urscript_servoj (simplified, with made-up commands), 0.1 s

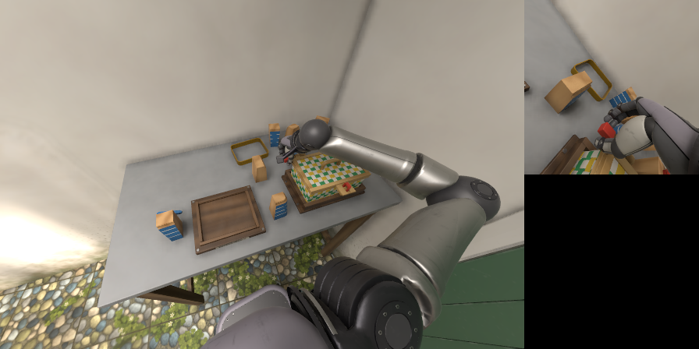R joints 122 87 64 125 -114 -69 47, 458 -289 904, 1 -4 -100, 99 -11 2, 25, tips 12 20 104, 20 58 105, 5 58 105, -9 34 53. Torso joints 669. Base. Head -26 51. Camera 119 -35 1336, 56 -27 -78, -43 -90 0
servoj([2.1364, 1.5206, 1.1235, 2.1774, -1.9816, -1.2055, 0.8228])
rq_move(175)
set_thumb([0.012, 0.020, 0.104])
set_index([0.020, 0.058, 0.105])
set_middle([0.005, 0.058, 0.105])
set_ring([-0.009, 0.034, 0.053])
set_torso([0.669])
set_base([0.000, 0.000, 0.0000])
set_head([-0.4470, 0.8938])

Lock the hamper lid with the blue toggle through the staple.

servoj([2.1553, 1.5150, 1.1389, 2.1720, -1.9556, -1.2291, 0.8110])
rq_move(174)
set_index([0.020, 0.059, 0.105])
set_middle([0.005, 0.059, 0.105])
set_ring([-0.009, 0.034, 0.055])
set_base([0.000, 0.000, 0.0001])
